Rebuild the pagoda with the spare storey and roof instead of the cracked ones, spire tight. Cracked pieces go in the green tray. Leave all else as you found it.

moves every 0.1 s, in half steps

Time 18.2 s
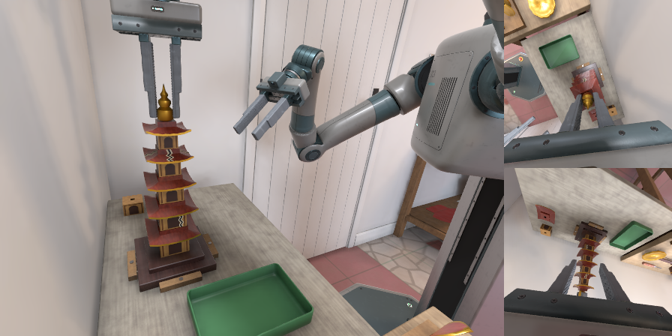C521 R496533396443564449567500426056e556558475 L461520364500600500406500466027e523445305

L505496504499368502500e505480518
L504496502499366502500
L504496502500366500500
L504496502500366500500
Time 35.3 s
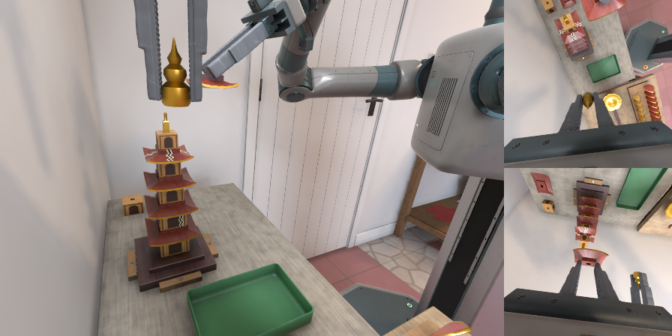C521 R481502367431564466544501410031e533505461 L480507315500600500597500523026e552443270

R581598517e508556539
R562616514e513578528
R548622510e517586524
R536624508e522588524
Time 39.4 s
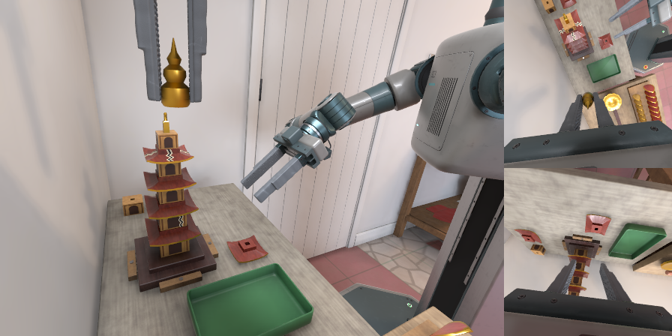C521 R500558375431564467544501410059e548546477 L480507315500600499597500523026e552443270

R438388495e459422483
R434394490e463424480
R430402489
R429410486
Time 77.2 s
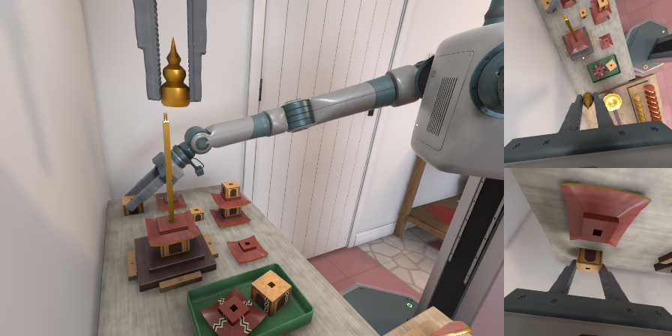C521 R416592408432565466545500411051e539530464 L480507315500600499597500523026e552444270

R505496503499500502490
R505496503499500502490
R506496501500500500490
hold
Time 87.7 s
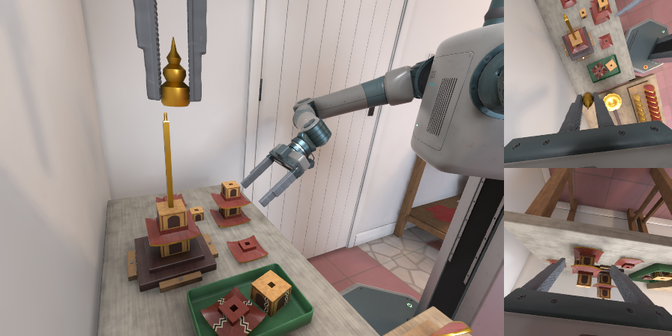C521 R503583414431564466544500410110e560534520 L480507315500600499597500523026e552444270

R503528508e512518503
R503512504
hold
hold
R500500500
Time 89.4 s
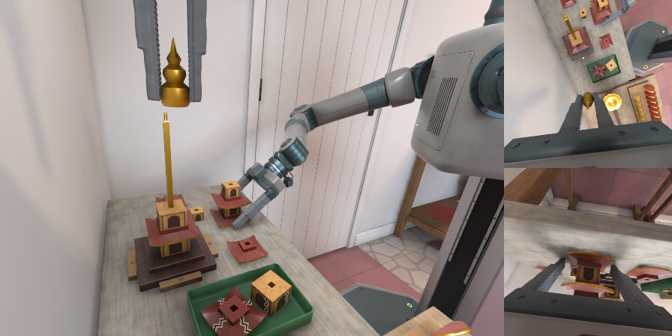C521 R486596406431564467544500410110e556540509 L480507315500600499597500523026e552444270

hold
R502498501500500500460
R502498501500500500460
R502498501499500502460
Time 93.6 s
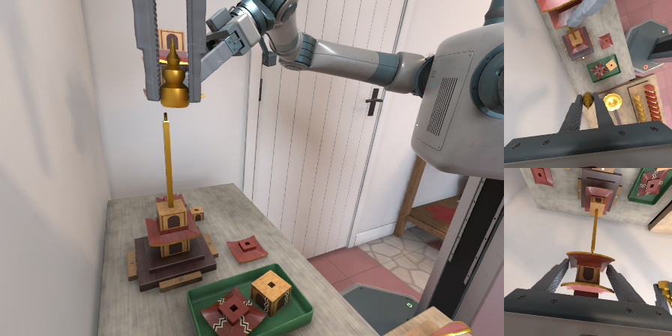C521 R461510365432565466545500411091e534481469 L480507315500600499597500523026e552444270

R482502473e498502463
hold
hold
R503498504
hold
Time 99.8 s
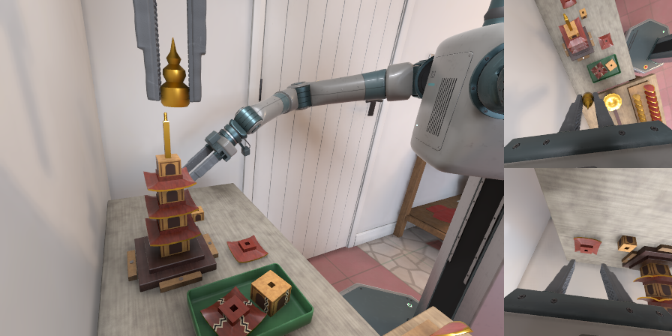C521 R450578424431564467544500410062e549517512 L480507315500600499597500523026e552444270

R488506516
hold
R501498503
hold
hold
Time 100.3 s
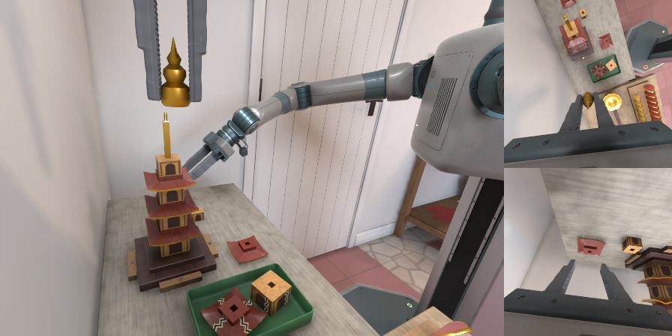C521 R449578425431564467543500410062e549518512 L480507315500600499597500523026e552444270

R495508496
R486524491
R474542485
R467552482500498500500
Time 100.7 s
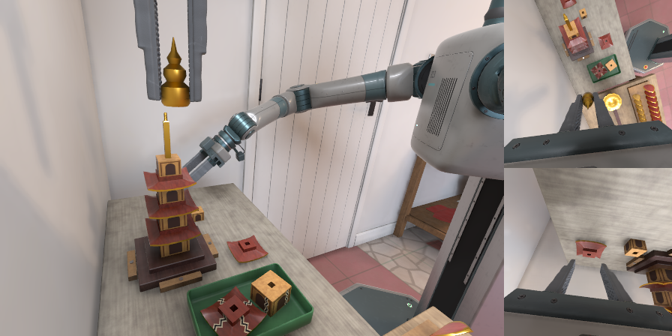C521 R446584424431564467544500410062e548520509 L480507315500600499597500523026e552444270

R464554483
R469548485
R478532490
hold
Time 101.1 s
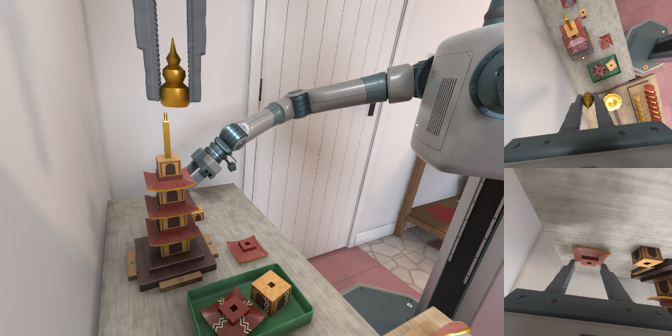C521 R440592421431564466544500410062e546525501 L480507315500600499597500523026e552444270

hold
hold
R502498501500500500460
R502498501500500500460
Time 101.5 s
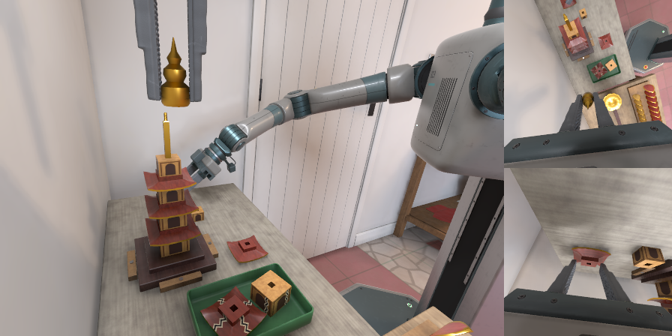C521 R440592421431564466544500410041e546525501 L480507315500600499597500523026e552444270

R502498501500500500460
R504498502500500500463
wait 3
R503476499e494482499
R504450495e491466505
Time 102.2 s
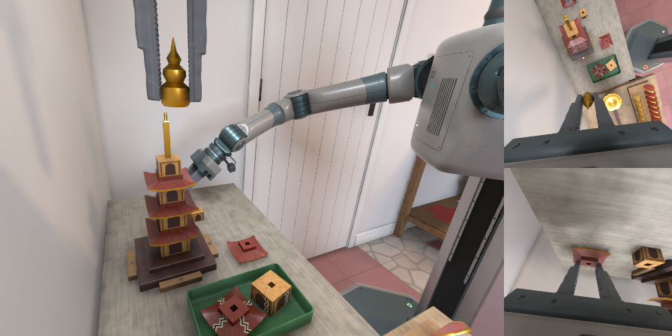C521 R440591421431565466544500410037e545525501 L480507315500600499597500523026e552444270

R508416484e487446505
R511392472e486436502
R514376462e484428497
R516372457e484422492
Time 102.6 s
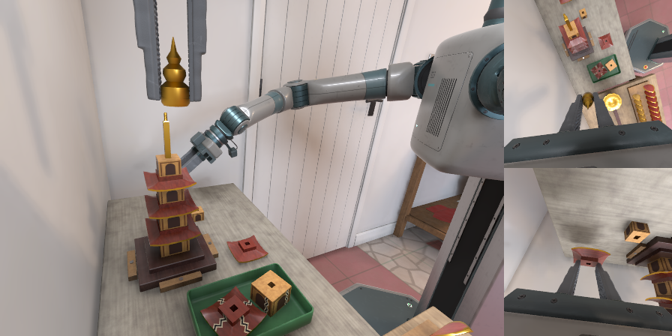C521 R441575417431564466544500410037e543514502 L480507315500600499597500523026e552444270

R517372455e483424485
R517372455e485424481
R517374455e486424478
R517374455e487422476
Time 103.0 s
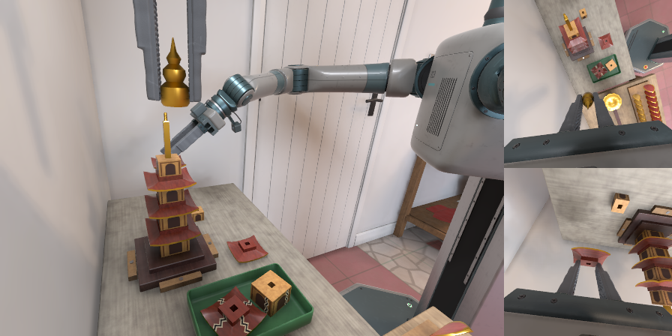C521 R444552409431565466544500410037e540500500 L480507315500600499597500523026e552444270

R519374451e487422467
R520376450e491422467
R522378444
R525382439
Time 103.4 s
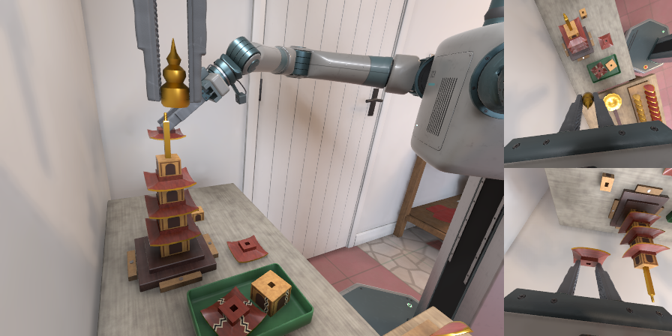C521 R446531399431565466544500410037e539486494 L480507315500600499597500523026e552444270

R528388429
R532396420500498500500e494434435
R535412408
R540426399
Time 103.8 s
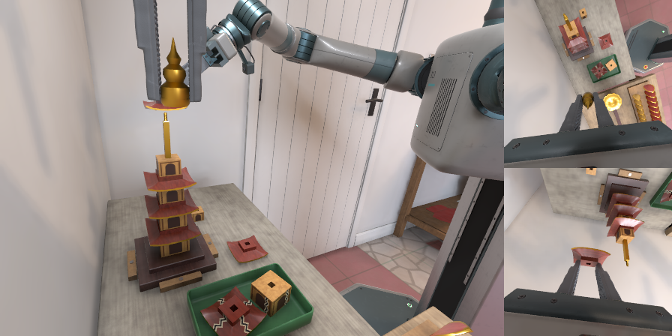C521 R451512385432565466545500411037e538474484 L480507315500600499597500523026e552444270

R541452396
R540472399
R533490418e496490429
R524498441499500502500e497494445
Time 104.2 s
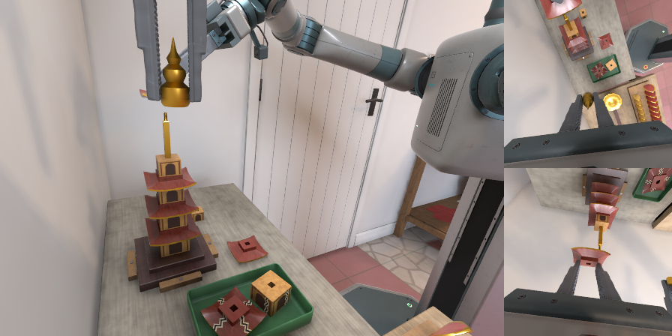C521 R458507367432565466545500411037e536469469 L480507315500600499597500523026e552444270

R516498468
hold
R505498498
hold
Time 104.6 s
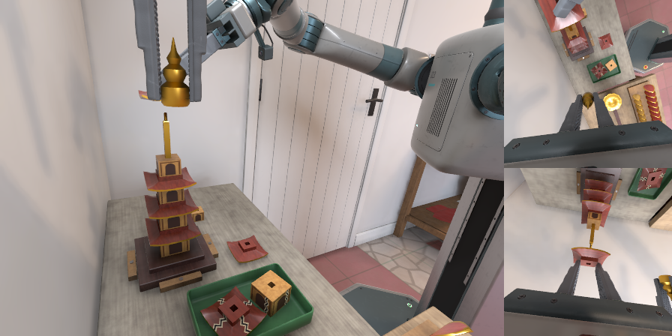C521 R459507363432564466545500411037e536468466 L480507315500600499597500523026e552444270

hold
R504512502
R504526502
R504536502
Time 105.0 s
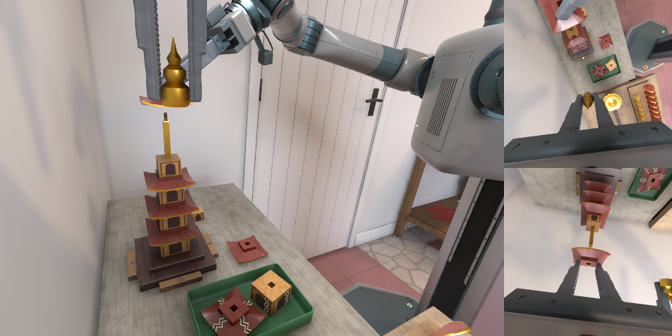C521 R459510363432564466545500411037e536470466 L480507315500600499597500523026e552444270

R502536501
R504536502
R504538502
R504548502
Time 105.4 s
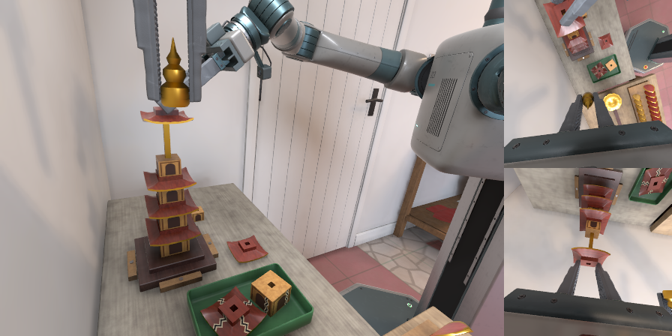C521 R459517363432564466545500411037e535474466 L480507315500600499597500523026e552444270

R504560502e494536499
R504570502e494542499
R503570504e495540497
R504558502
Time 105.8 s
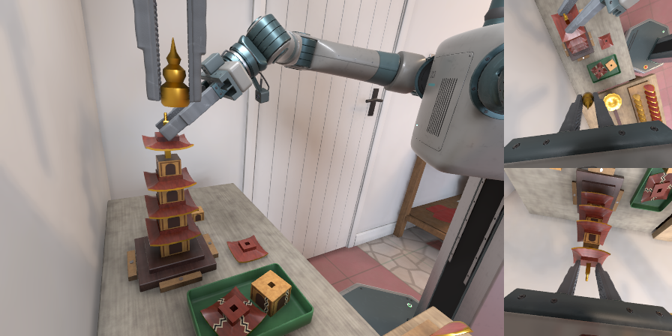C521 R459529363431564466545500411037e534481466 L480507315500600499597500523026e552444270

R504542502
R504522502
hold
hold
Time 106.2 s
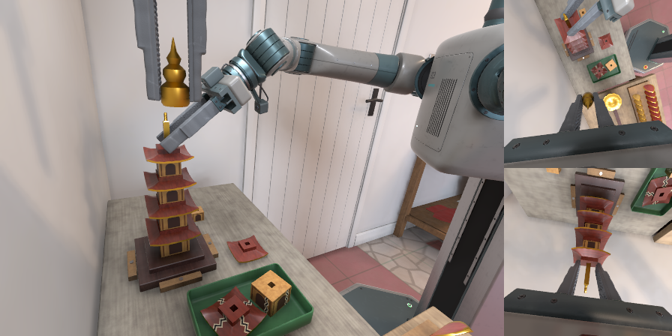C521 R459533363432564466545500411037e534484466 L480507315500600499597500523026e552444270

hold
R504498502500500500525
hold
hold
R504498502
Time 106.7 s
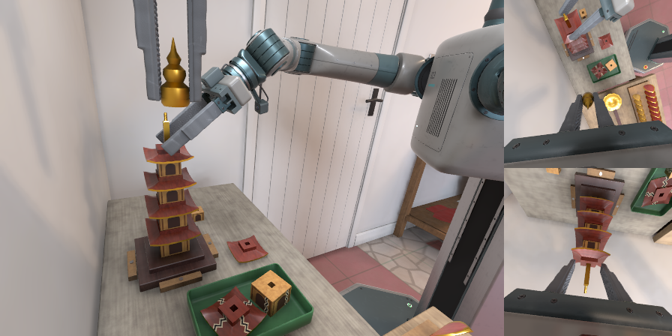C521 R459533363432564466545500411062e534484466 L480507315500600499597500523026e552444270

R514494507500500500496
R532490517
R557486534
R580490556
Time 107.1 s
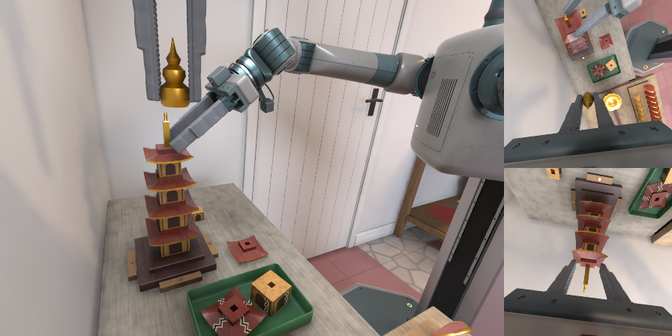C521 R464533365432564466545500411058e534484470 L480507315500600500597500523026e552444270

R586508575e510500580
R576536587e513518588
R555564593e516538592
R535586593e517562588
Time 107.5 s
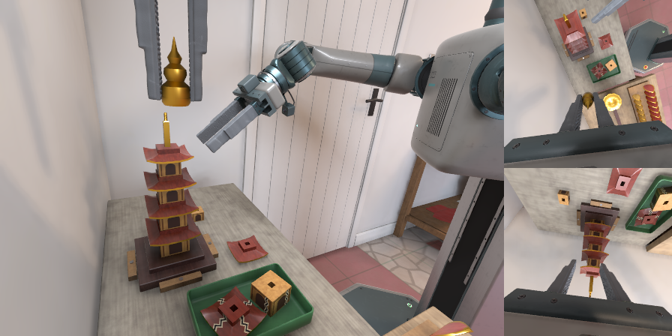C521 R477537379431564466545500411058e536486486 L480507315500600499597500523026e552444270

R517598588e517570579
R503606581e522576570
R490610575e522576560
R480610570e523578549
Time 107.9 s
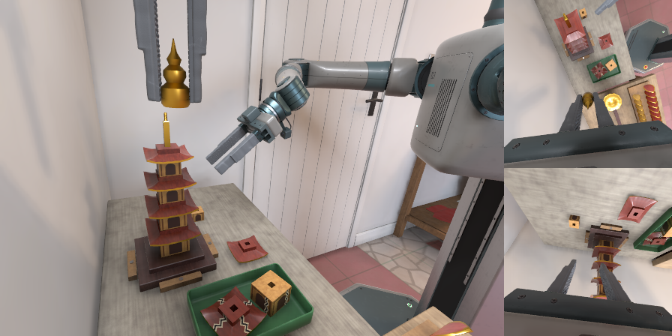C521 R478556394432564466545500411058e540499499 L480507315500600499597500523026e552444270

R475608566500502500500e524574543
R474604559e523574531
R477588549e520562523
R480566537e515542516
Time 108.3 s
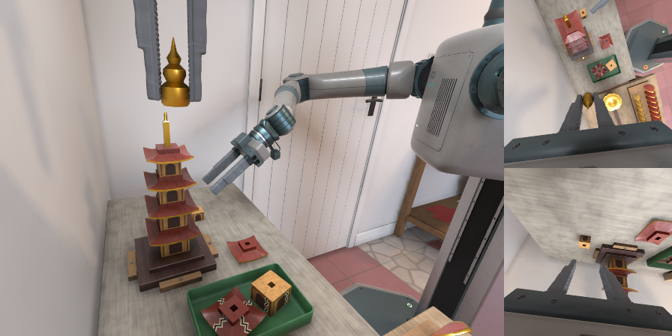C521 R473575404432565466544500410058e544511506 L480507315500600499597500523026e552444270

R489542523
hold
hold
hold
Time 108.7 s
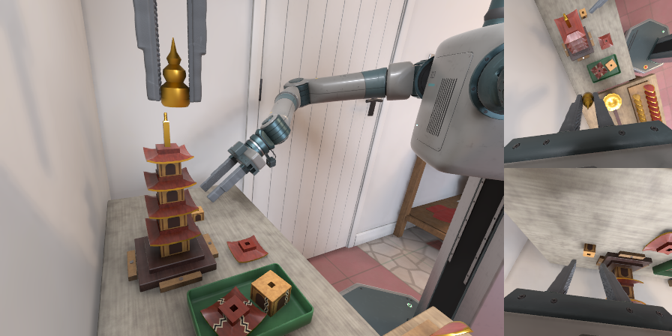C521 R471580407431564466544500410058e546514507 L480507315500600499597500523026e552444270

hold
R491514496
R478532490
R469550485
R466556484500502500500
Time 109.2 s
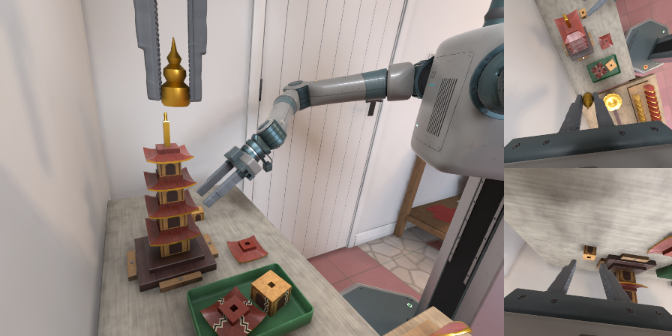C521 R468585406432565466544500410058e545518504 L480507315500600499597500523026e552444270

R468552483
R474544485e493530463
R485526490e494516475
Re497506488
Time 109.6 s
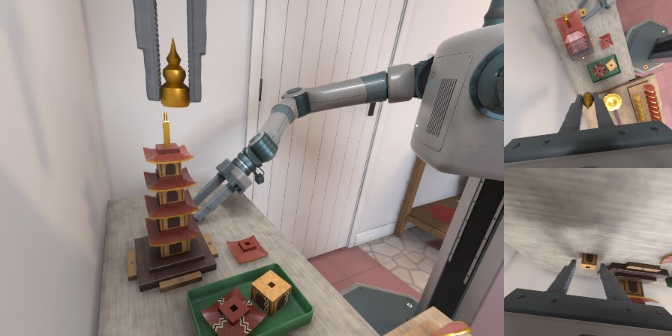C521 R463594403431565467543500410058e544523499 L480507315500600499597500523026e552444270

R500500500
hold
R502498501500500500460
R502498501500500500460
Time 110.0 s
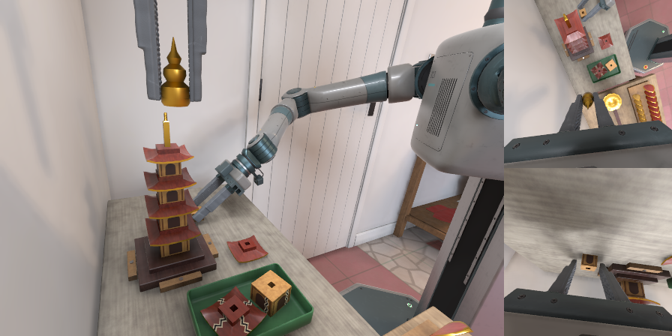C521 R462594403431565467543500410040e544524498 L480507315500600499597500523026e552444270

R502498501499500502460
hold
hold
R502498501500500500500
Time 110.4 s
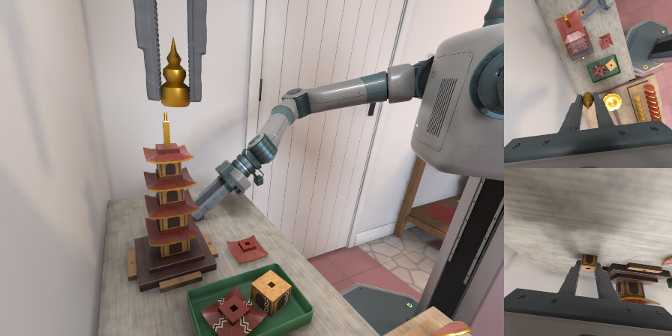C521 R462594403431564467543500410033e544524498 L480507315500600499597500523026e552444270

hold
hold
R502478501
R504454502
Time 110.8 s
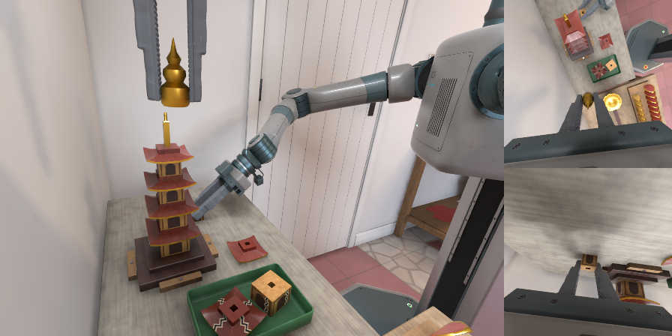C521 R462593403431564467543500410033e544524498 L480507315500600499597500523026e552444270

R504420500e488442507
R509396495e484422506
R511378490
R515374487
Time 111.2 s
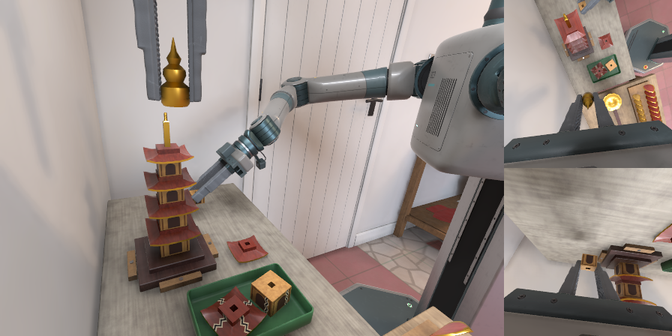C521 R463577402431564467543500410033e542512500 L480507315500600499597500523026e552444270

R518374482e489412499
R520376481e490410493
R525376476e492412489 Le496498505
R528376474e495412487
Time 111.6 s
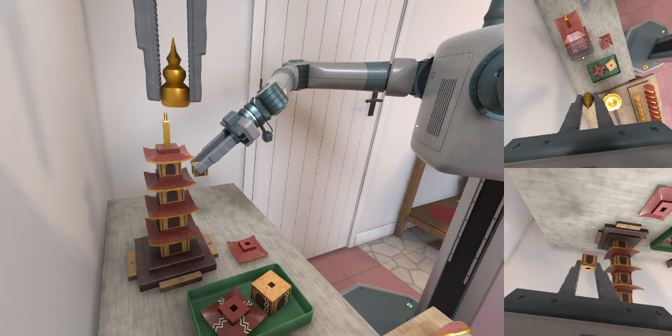C521 R466555398431564467543500410033e540496500 L480507315500600499597500523026e552444270

R530378470
R529380467500498500500
R525380461
R517384455e499418462
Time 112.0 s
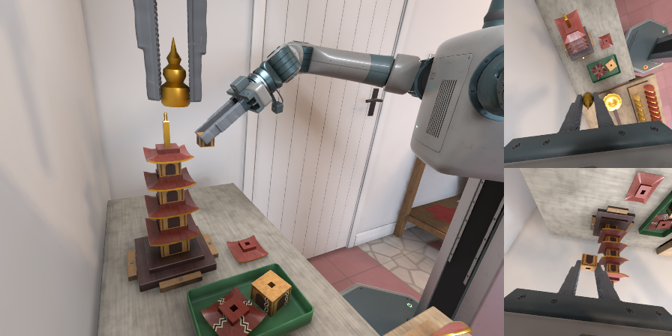C521 R471534392431564466544500410033e540481497 L480507315500600499597500523026e552444270

R507388444
R494396430
R477412418
R463428411
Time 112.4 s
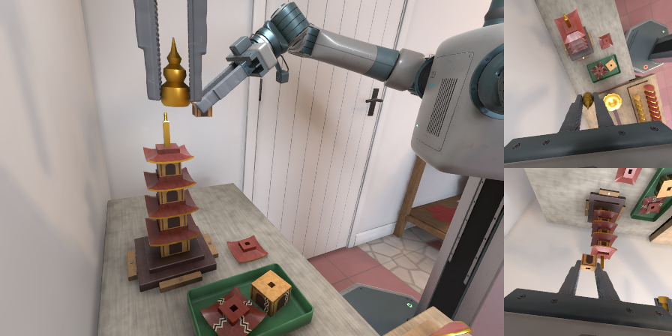C521 R470516381432565466544500410033e539469485 L480507315500600499597500523026e552444270

R453448413499498502500e488480401
R451464418e490492406
R457480437e493500423
R466488455
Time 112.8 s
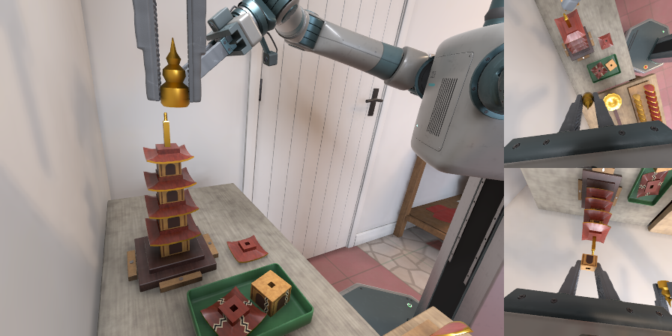C521 R461509366432565466545500411033e537466469 L480507315500600499597500523026e552444270

R480494477
hold
hold
R504498502
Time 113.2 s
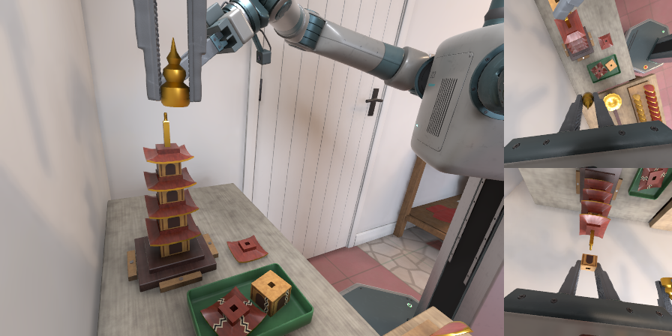C521 R458509363431564465545500411033e537466465 L480507315500600499597500523026e552444270

hold
R504500502
R505512503
R505528503
R505538503
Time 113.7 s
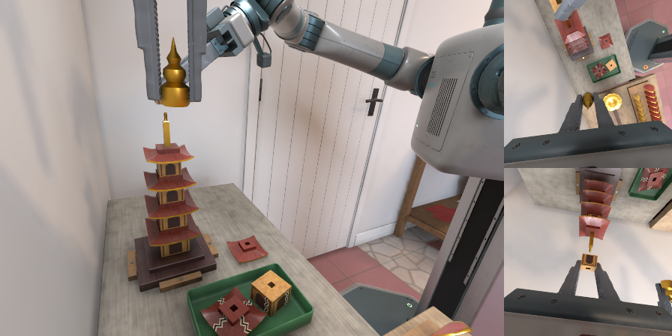C521 R459511363431564466545500411033e536468466 L480507315500600499597500523026e552444270

R504540502
R504538502
R504540502
R504550502e494528495
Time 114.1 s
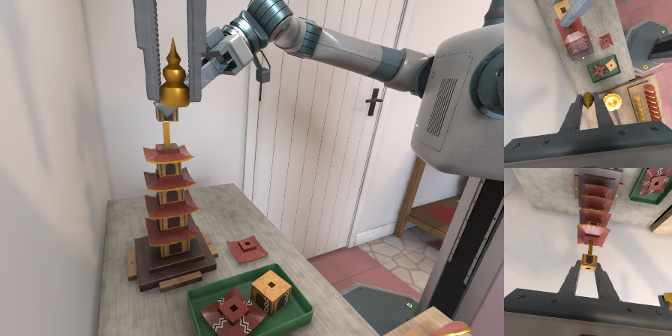C521 R459518363431564465545500411033e535472466 L480507315500600499597500523026e552444270

R504560502
R505560503
R505546503
R505524503
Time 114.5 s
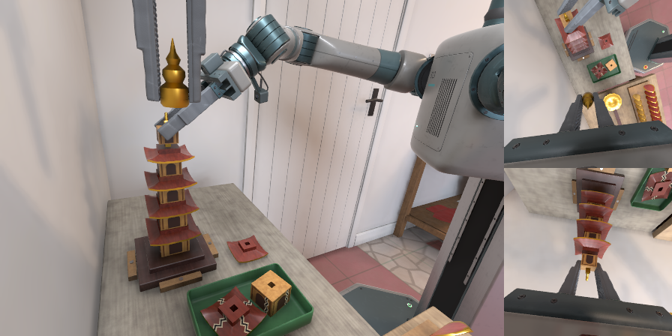C521 R458528363431564465545500411033e534478466 L480507315500600499597500523026e552444270

R505508503
hold
R505500503
hold
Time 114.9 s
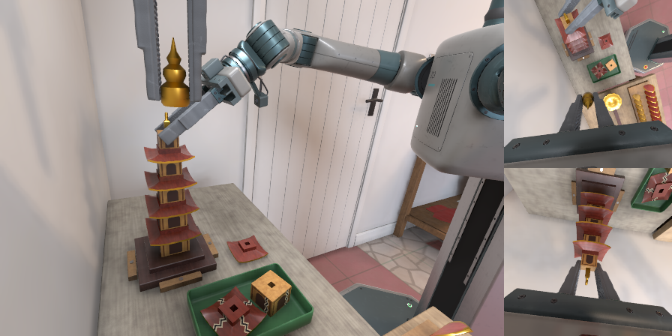C521 R458530363431564465545500411033e534479466 L480507315500600499597500523026e552444270

R505500503501500498525
hold
R504496502500500500500
hold
R505496503
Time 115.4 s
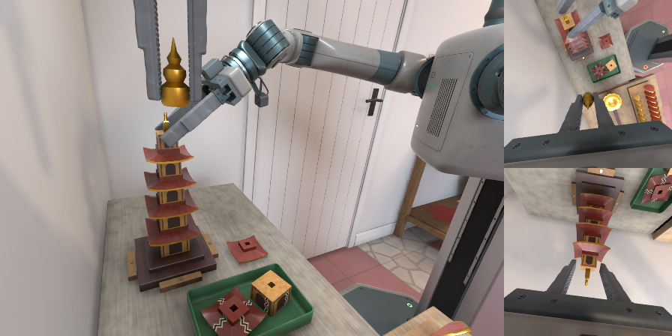C521 R459530363432564465545500411058e534479466 L480507315500600499597500523026e552444270

R521492512
R544488524
R576488536
R600498546e508484557
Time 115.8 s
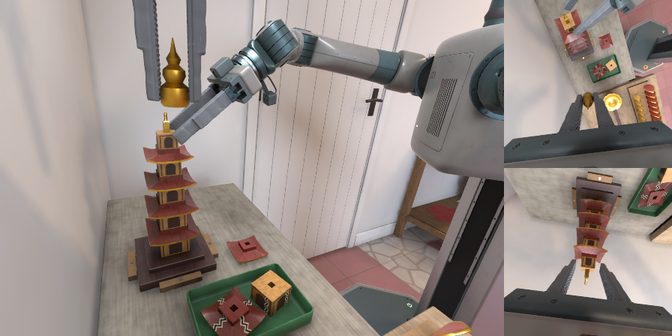C521 R465529366431564465545500411058e535478471 L480507315500600500597500523026e552444270

R612522545
R612550540
R605576531
R595592524501502498497e495562515
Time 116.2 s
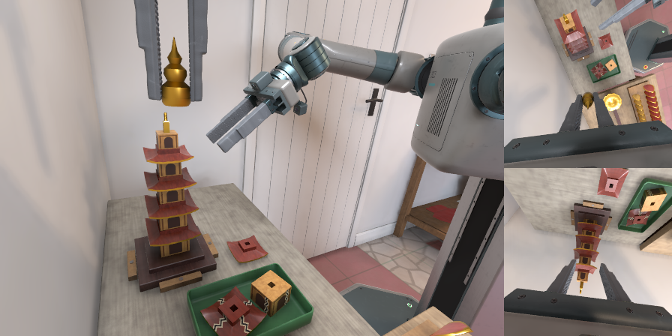C521 R484536373431564465545500411058e536480480 L480507315500600499597500523026e552444270

R587604518e494572504
R580610514e495578497
R573616511e496588494 Le496502503
R565616507e500596487
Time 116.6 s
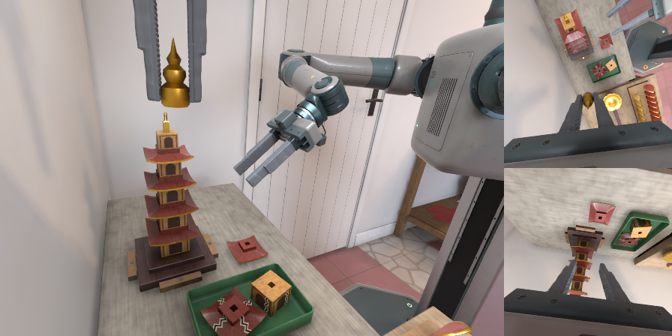C521 R498555375431564466544500410055e535494481 L480507315500600499597500523026e552444270

R558612504e502594486
R551604500e504586487
R539584501e506568487
R529560500
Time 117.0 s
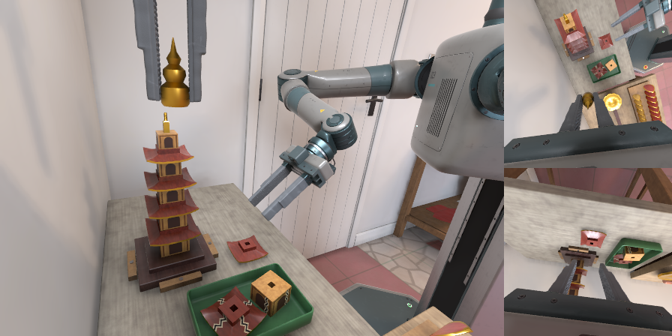C521 R507574375431564466544500410055e535509478 L480507315500600499597500523026e552444270

R517534502
hold
hold
hold
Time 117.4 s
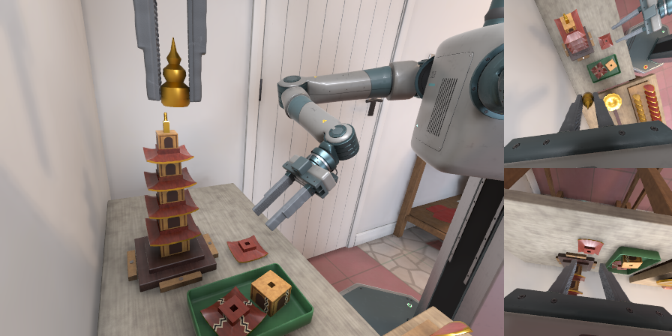C521 R509578375431564466544500410055e536513478 L480507315500600499597500523026e552444270

R491514496
R478532490
R469550485e503528484
R464556483
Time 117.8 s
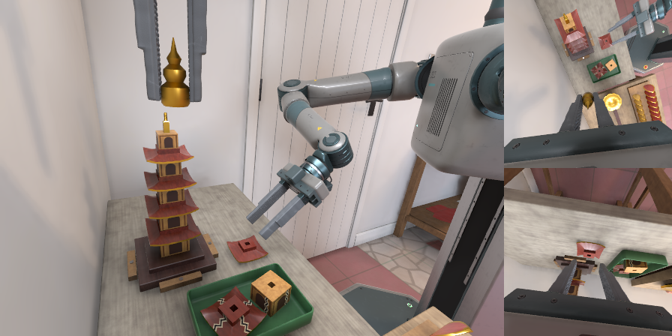C521 R505585373431565466544500410055e536516476 L480507315500600499597500523026e552444270

R466552484
R473544487
R484526492
hold
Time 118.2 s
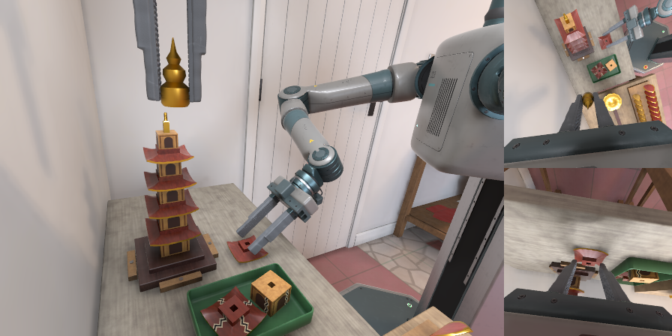C521 R500592371431565466544500410055e537521474 L480507315500600499597500523026e552444270

hold
hold
R502498501500500500460
R502498501500500500460
R502498501500500500460
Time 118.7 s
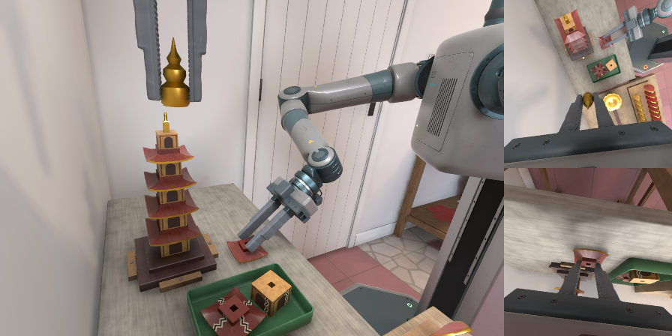C521 R500592371432565466544500410031e537521474 L480507315500600499597500523026e552444270

R504498502499500502490
R504498502499500502490
R502498501500500500490
R502498501
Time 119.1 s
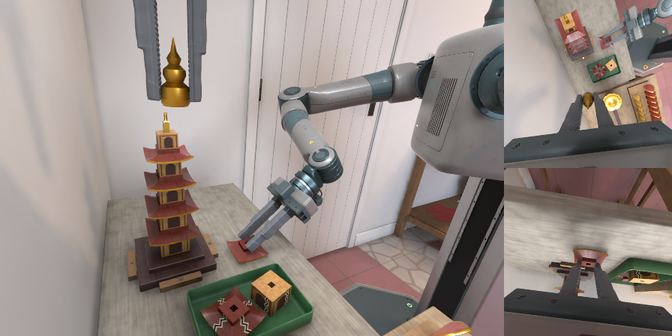C521 R500592371431564466544500410031e537522474 L480507315500600499597500523026e552444270

hold
hold
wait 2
R502474501e496482500
R500448500e491462500
